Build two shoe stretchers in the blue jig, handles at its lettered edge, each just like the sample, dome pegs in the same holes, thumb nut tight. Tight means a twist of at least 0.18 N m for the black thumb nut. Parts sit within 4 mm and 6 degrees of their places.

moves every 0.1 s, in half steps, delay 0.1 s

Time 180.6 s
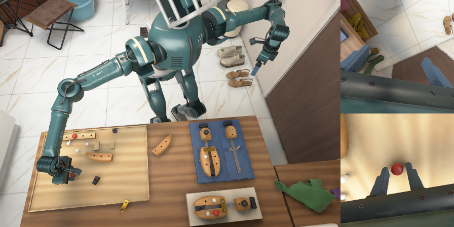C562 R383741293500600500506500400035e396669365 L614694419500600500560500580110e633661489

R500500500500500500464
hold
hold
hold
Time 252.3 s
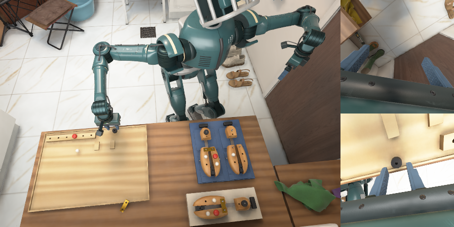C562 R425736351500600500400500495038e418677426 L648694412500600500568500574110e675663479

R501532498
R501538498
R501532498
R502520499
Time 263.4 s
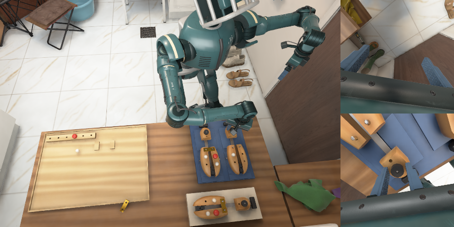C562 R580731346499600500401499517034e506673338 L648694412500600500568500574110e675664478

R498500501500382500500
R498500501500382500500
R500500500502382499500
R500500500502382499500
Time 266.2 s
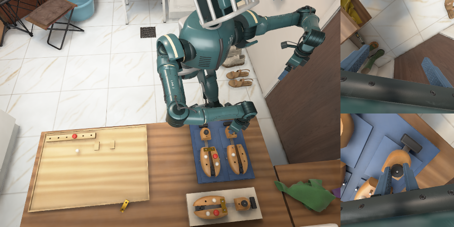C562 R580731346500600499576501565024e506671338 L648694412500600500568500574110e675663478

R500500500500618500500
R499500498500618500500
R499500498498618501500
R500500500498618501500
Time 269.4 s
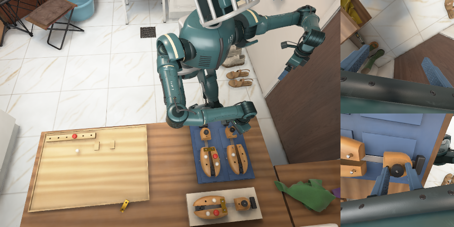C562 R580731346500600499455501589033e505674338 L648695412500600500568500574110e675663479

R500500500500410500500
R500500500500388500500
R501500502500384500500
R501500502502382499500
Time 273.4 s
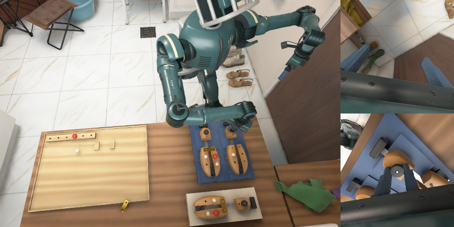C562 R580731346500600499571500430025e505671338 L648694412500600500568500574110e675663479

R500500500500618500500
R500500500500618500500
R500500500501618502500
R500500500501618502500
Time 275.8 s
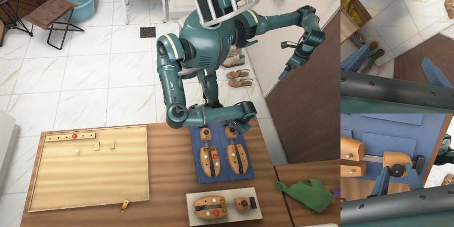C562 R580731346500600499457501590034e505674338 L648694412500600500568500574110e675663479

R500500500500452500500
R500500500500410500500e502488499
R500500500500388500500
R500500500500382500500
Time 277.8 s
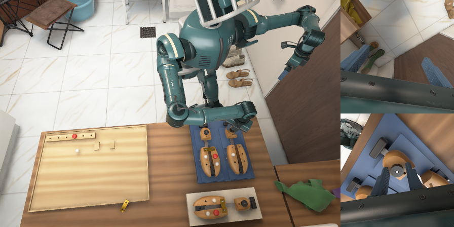C562 R580731346500600499594500466034e506672338 L648695412500600500568500574110e675663479

R500500500502382499500
R500500500500384500500
R500500500500382500500
R500500500500382500500
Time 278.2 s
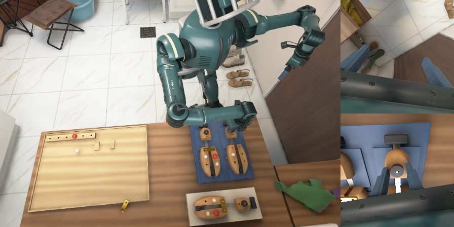C562 R580731346500600499588501548034e505672338 L648695412500600500568500574110e675663479

R500500500500382500500
R500500500500390500479
R500500500500430500500
R500500500500472500500
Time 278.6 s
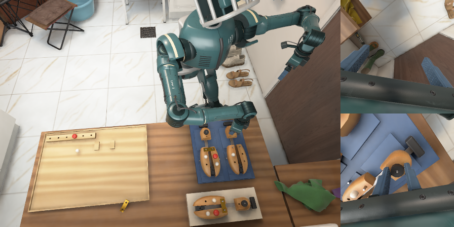C562 R580731346500600499535501594025e506671338 L648695412500600500568500574110e675663479

hold
R500500500500508500500
R500500500500548500500
R500500500500590500500e502492499
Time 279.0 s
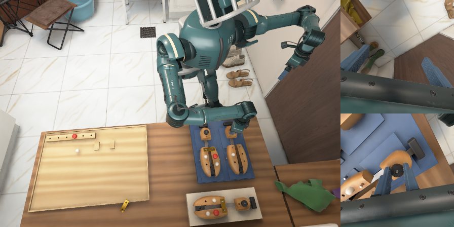C562 R580731346500600499545501589025e506672338 L648695412500600500568500574110e675663479

R500500500500612500500
R500500500500618500500
R500500500500618500500
R500500500500618500500
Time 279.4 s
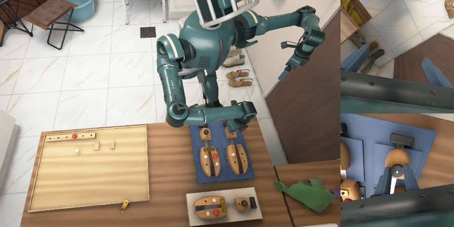C562 R580731346500600499596500528025e505671338 L648694412500600500567500574110e675663478

R500500500500618500500
R500500500498618501500
R500500500498618501500
R500500500500618500500
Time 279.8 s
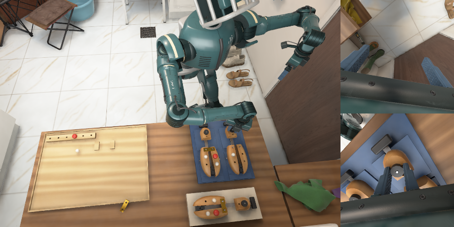C562 R580732346500600499585500447025e505671338 L648694412500600500568500574110e675663478

R500500500500618500500
R500500500500618500500
R500500500500618500500
R500500500500618500500
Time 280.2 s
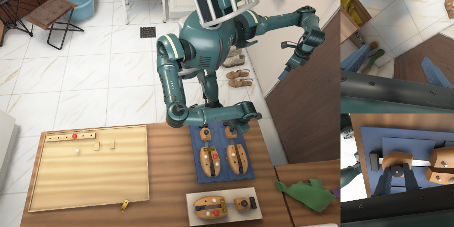C562 R580732346500600499516499401025e505672338 L648694412500600500568500574110e675663479

R500500500500618500500
R500500500500618500500
R500500500500618500500e500496500
R500500500501618502500
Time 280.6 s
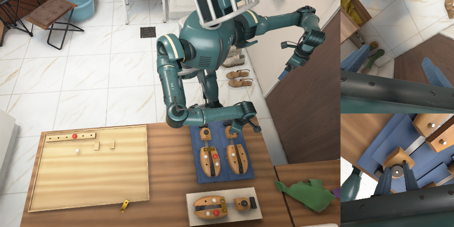C562 R580732346500600499437500422025e505673338 L648694412500600500567500574110e675663479

R500500500501618502500
R500500500498618501500
R500500500498618501500
R500500500500618500500
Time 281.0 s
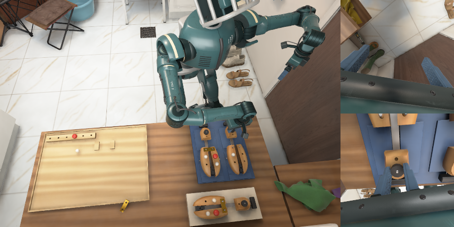C562 R580732346500600499400500496025e505673338 L648695412500600500568500574110e675663479

R500500500501618502500
R500500500501618502500
R500500500500618500500
R500500500500610500500
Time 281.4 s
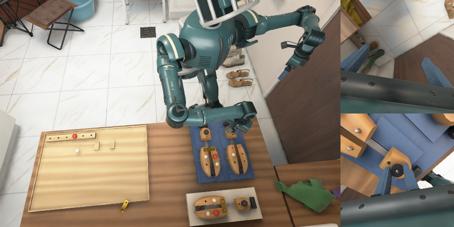C562 R580732346500600499431501572025e505674338 L648695412500600500568500574110e675663479

R500500500501570502500e500498500
R500500500501528502500
hold
hold
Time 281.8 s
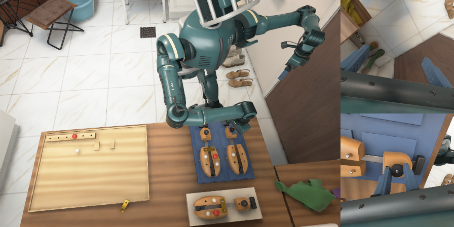C562 R580732346500600499457501590025e505674338 L648694412500600500568500574110e675663479

R500500500500500500515
R500500500500500500509
hold
hold
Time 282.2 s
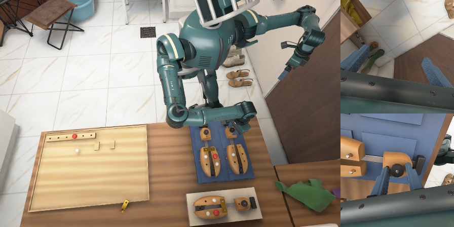C562 R580732346500600499457501590034e505674338 L648695412500600500568500574110e675663479

R500500500500492500500
R500500500500456500500
R500500500500416500500
R500500500500396500500
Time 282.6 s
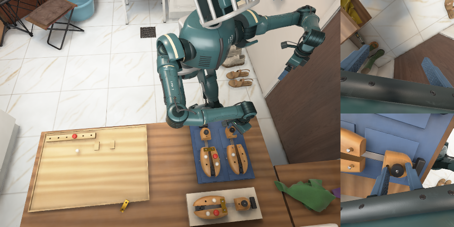C562 R580732346500600499432501573034e505674338 L648695412500600500568500574110e675663479

R501500502500392500500
R501500502500390500500
R500500500502390499500
R499500498502390499500
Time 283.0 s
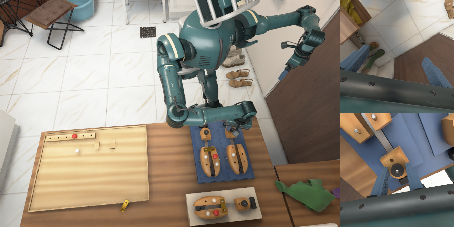C562 R580732347500600499400500504034e505674338 L648695412500600500568500574110e675663479

R499500498500392500500
R500500500500392500500
R500500500500390500500
R498500501500390500500e502488499
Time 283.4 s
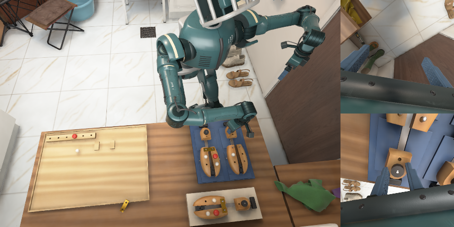C562 R580732346499600499426499432034e505673338 L648695412500600500568500574110e675663479

R500500500500390500500
R500500500500390500500
R500500500502392499500
R500500500502392499500
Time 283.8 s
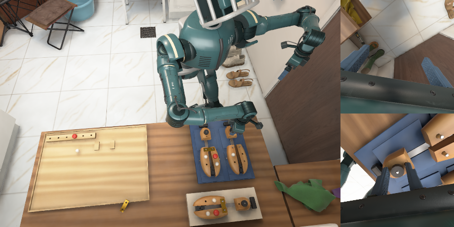C562 R580732347499600499496499400034e506672338 L648694412500600500567500574110e675663479

R499500498502390499500
R500500500500390500500
R500500500500390500500
R500500500500390500500
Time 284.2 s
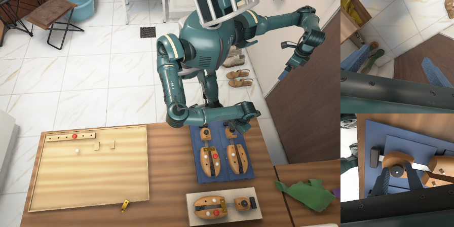C562 R580732346499600499568500427034e506672338 L648694412500600500568500574110e675663479

R500500500502392499500
R500500500502392499500
R500500500500390500500
R500500500500390500500
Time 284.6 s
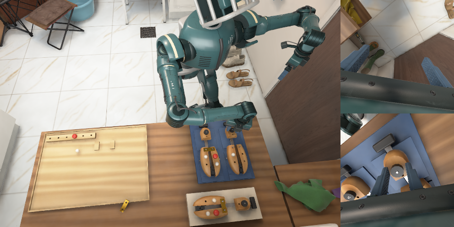C562 R580732346500600499600500496034e506672338 L648695412500600500568500574110e675663479

R500500500500398500479e500494500
R500500500500434500500
hold
hold
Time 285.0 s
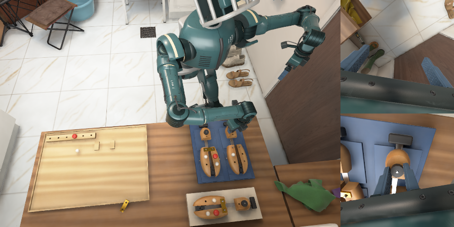C562 R580732346499600499590501544025e506671338 L648695412500600500568500574110e675663479

R500500500500508500500
R500500500500542500500
R500500500500582500500
R500500500500602500500
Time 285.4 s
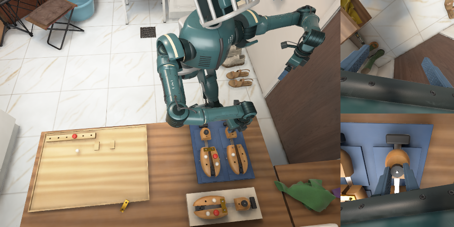C562 R580732346499600499599501516025e506671338 L648695412500600500568500574110e675663479

R500500500500606500500
R500500500500608500500
R500500500500608500500
R500500500500606500500e500498500
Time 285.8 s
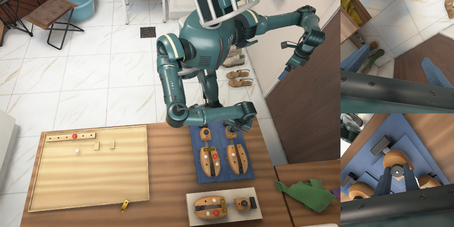C562 R580732346500600500582500443025e505672338 L648694412500600500568500574110e675663479

R500500500498606501500
R500500500498606501500
R500500500500608500500
R500500500500608500500
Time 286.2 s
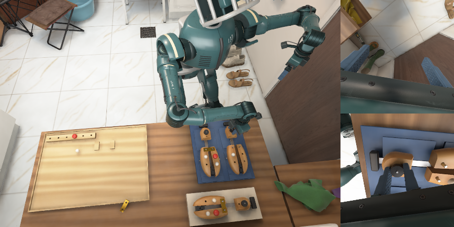C562 R580732346500600500520500402025e505672338 L648695412500600500568500574110e675663479

R500500500498606501500
R500500500498606501500e500498500
R500500500500608500500
R500500500500608500500
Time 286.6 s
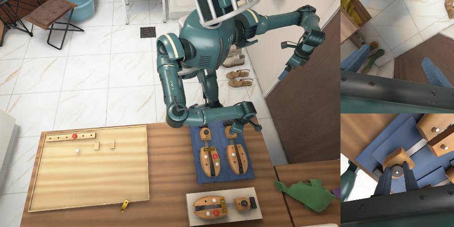C562 R580732346500600499446500416025e505673338 L648694412500600500568500574110e675663479

R500500500499606502500
R500500500499606502500
R500500500500606500500e502496499
R500502500500608500500
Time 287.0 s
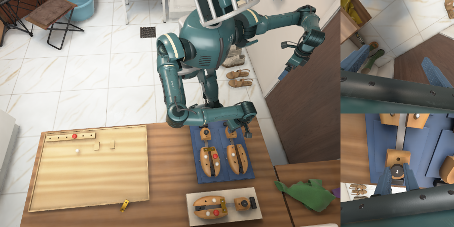C562 R580732346500600499403500476025e505673338 L648695412500600500568500574110e675663479

R500500500500602500500
R500500500501566502500
R500500500500526500500
hold
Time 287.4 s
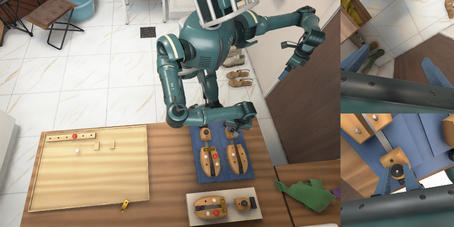C562 R580732346500600500403500524024e505673338 L648694412500600500567500574110e675664478

hold
R501500502500534500500
R501500502500568500500
R500500500500584500500
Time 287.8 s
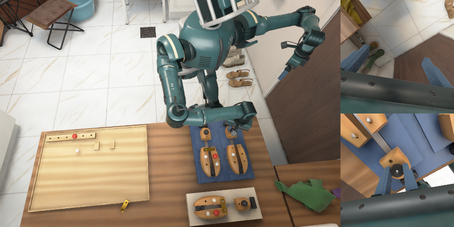C562 R580732346500600499411500546023e505673338 L648695412500600500568500574110e675664478

R500500500500580500500
R500500500500552500500
R500500500500522500500
hold
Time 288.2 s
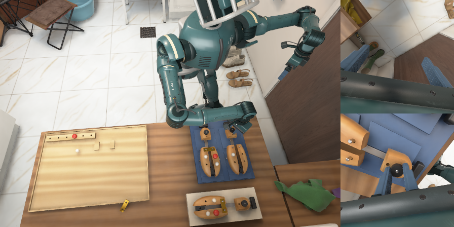C562 R580732347500600499433501574023e505674338 L648695412500600500568500574110e675664478

hold
R500500500501504502515
R500500500501504502511
hold
hold
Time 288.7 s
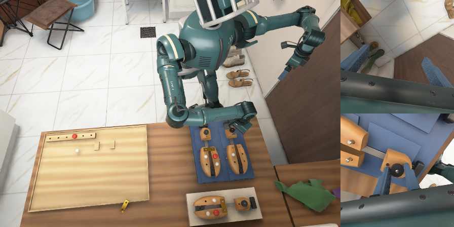C562 R580732347499600499434500575034e506674338 L648695412500600500568500574110e675664478

R500496500
R498468499
R489440499500502500500
R451440497500510500500
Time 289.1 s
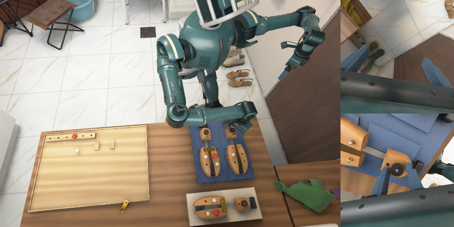C562 R580728346499600499435500576034e505671338 L648695412500600500568500574110e675664478

R407460495500520500505
R377480493500526500500
R369492494500526500500
R367500494500528500497
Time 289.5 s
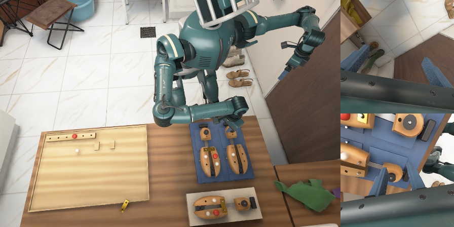C562 R560720345500600499446501584039e482668339 L648695412500600500568500574110e675664479

R365502493501528502500
R365500493502528501500e370494554
R365500495502530501500
R365500495500530500500
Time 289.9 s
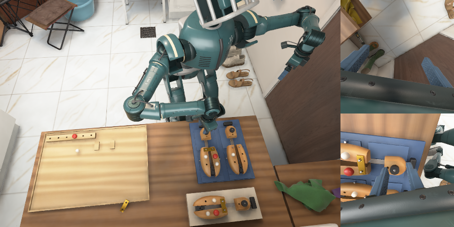C562 R533720344500600499464501593036e454668349 L648694412500600500568500574110e675663479

R365502495501532502500
R367500494501532502500
R368500496501532502500
R366500497500534500500
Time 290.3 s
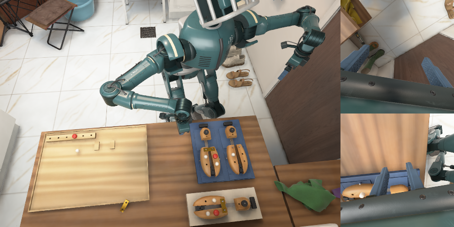C562 R505720342500600499486501599036e432669370 L648695412500600500568500574110e675663479

R366500497501534502500
R366500497501534502500
R368500496501536502500
R368498496500538500500e474504599 Le500498500
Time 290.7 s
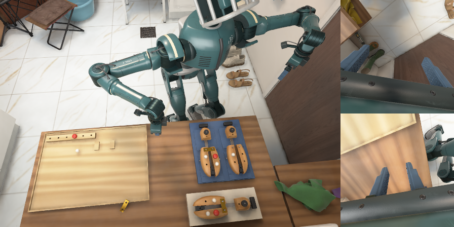C562 R477720342500600500511500599036e420669395 L648695412500600500568500574110e675663479

R368500498499538502500e485506585
R366500499499540502500e490506576
R366500499501540502500e494500560
R366500499500540500500e498504551
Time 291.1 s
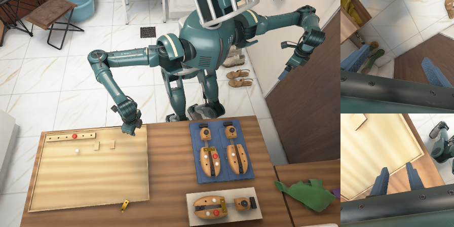C562 R449720341500600499538500592036e418670411 L648694412500600500568500574110e675663479

R367500501501542502500e499500534
R367498501501542502500e500498521
R367498501501544502500e500498508
R367500501499544502500
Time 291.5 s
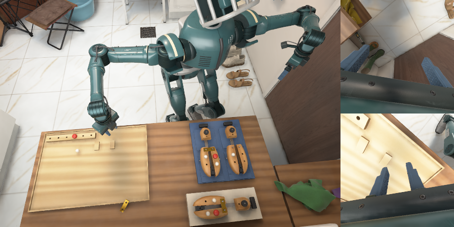C562 R422720341501600500564499577036e417670416 L648695412500600500568500574110e675663479

R367500501499544502500
R369498500499546502500e499496473
R370502498501546502500e499500461
R375520498501542502500e502502448
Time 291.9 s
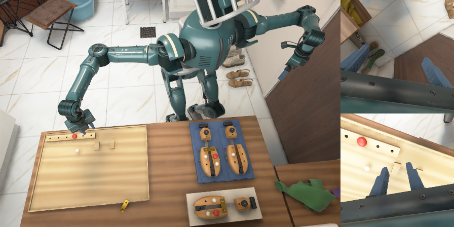C562 R394720342501600500585500552036e417670412 L648695412500600500568500574110e675663479

R389540498501538502500e504504443
R429556499499524502500e504510457 Le499500498
R468560497499512502500
R491540496
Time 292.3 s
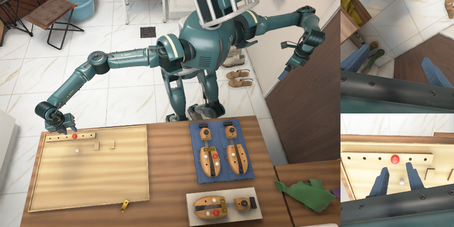C562 R375729342501600500595499532036e418671403 L648694412500600500567500574110e675663479

R499516496
hold
hold
R502516499
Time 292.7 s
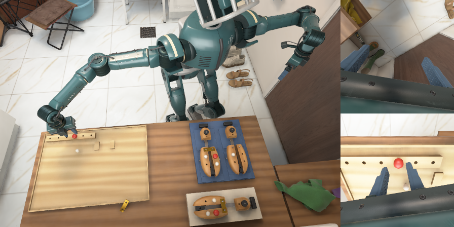C562 R375732342500600500595500531036e418671403 L648695412500600500568500574110e675663479

R506530500
R506536500
R502530499
R499520498
